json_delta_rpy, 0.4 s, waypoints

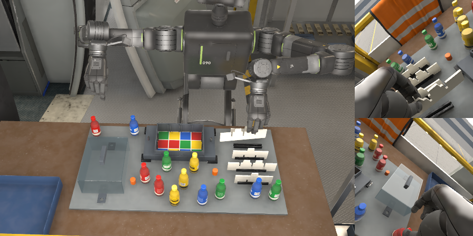R 399 -427 215, 6 0 -100, 100 0 6, 20, tips 15 23 125, 15 71 125, 6 44 75, -10 40 66, -22 39 60. L 469 109 121, 5 -2 -100, -100 1 -5, 0, tips 16 -40 125, 21 -55 125, 4 -54 125, -10 -40 66, -22 -39 59. Base. Camera 1336 -132 1087, -69 -2 -73, -3 100 0

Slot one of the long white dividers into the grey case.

{"right": {"position": {"x": 0.6, "y": -0.9, "z": -0.7}, "rotation": {"roll": 0.1, "pitch": 0.0, "yaw": 0.0}, "thumb": {"thumb_x": 0.2, "thumb_y": -0.1, "thumb_z": 0.0}, "index": {"index_x": -0.1, "index_y": 0.3, "index_z": 0.0}, "middle": {"middle_x": 0.0, "middle_y": 0.0, "middle_z": 0.1}, "little": {"little_x": 0.2, "little_y": 0.0, "little_z": 0.1}}, "left": {"position": {"x": 8.7, "y": -95.4, "z": 23.2}, "rotation": {"roll": -2.1, "pitch": 0.4, "yaw": -1.4}, "thumb": {"thumb_x": -1.4, "thumb_y": -9.0, "thumb_z": -4.2}, "index": {"index_x": 0.1, "index_y": 8.2, "index_z": -3.6}, "middle": {"middle_x": 0.1, "middle_y": 4.6, "middle_z": -3.7}, "ring": {"ring_x": -0.1, "ring_y": -0.2, "ring_z": -0.1}, "little": {"little_x": 0.5, "little_y": 0.1, "little_z": -0.7}}, "base": {"forward": 0.1, "left": 0.1, "turn_left": 0.0}}
